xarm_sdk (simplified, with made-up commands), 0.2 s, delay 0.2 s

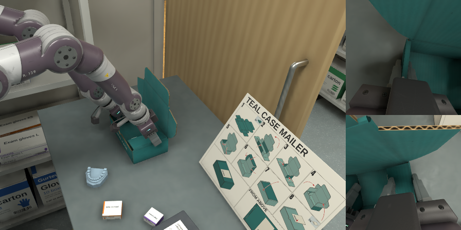R 596 -90 79, 40 7 -92, 2 -100 -6, 45. L 588 103 24, 61 3 -79, 1 -100 -2, 13. Base. Camera 266 -808 846, 38 67 -64, 89 -46 4
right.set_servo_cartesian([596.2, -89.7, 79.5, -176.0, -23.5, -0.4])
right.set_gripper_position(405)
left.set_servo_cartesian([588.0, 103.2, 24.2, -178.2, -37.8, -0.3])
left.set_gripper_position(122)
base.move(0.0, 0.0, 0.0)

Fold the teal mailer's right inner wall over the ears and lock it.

right.set_servo_cartesian([595.8, -85.7, 64.7, -175.1, -23.1, -0.8])
right.set_gripper_position(384)
left.set_servo_cartesian([586.5, 103.3, 12.6, -177.2, -38.3, -0.9])
left.set_gripper_position(41)
